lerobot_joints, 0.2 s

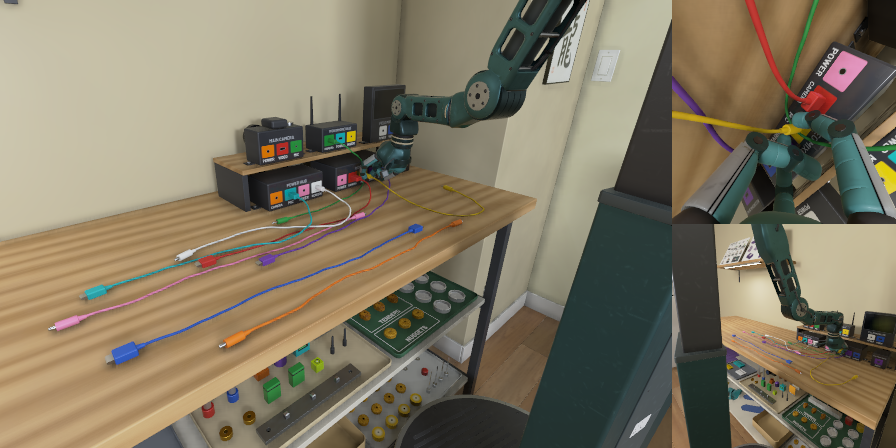R joints -2 19 67 1 -81 -13, 593 42 34, 68 18 -71, 68 18 71, 30, tips 0 30 106, 17 10 152, -17 10 153. Torso joints 816. Base. Camera -311 623 370, 81 -41 -42, -45 -89 1
{"j1.pos": -1.8, "j2.pos": 19.2, "j3.pos": 67.0, "j4.pos": 1.1, "j5.pos": -81.3, "j6.pos": -13.3, "grip.pos": 20, "thumb_x.pos": 0.0, "thumb_y.pos": 29.7, "thumb_z.pos": 106.4, "index_x.pos": 17.5, "index_y.pos": 10.1, "index_z.pos": 152.4, "middle_x.pos": -17.0, "middle_y.pos": 9.8, "middle_z.pos": 152.6, "t1.pos": 815.7, "forward.pos": 0.0, "left.pos": 0.0, "turn_left.pos": 0.0}

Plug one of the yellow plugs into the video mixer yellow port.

{"j1.pos": -1.7, "j2.pos": 19.6, "j3.pos": 66.2, "j4.pos": 1.1, "j5.pos": -81.0, "j6.pos": -13.8, "grip.pos": 20, "thumb_x.pos": 0.0, "thumb_y.pos": 29.5, "thumb_z.pos": 106.9, "index_x.pos": 17.5, "index_y.pos": 9.8, "index_z.pos": 152.4, "middle_x.pos": -17.0, "middle_y.pos": 9.6, "middle_z.pos": 152.6, "t1.pos": 815.6, "forward.pos": 0.1, "left.pos": 0.0, "turn_left.pos": 0.0}
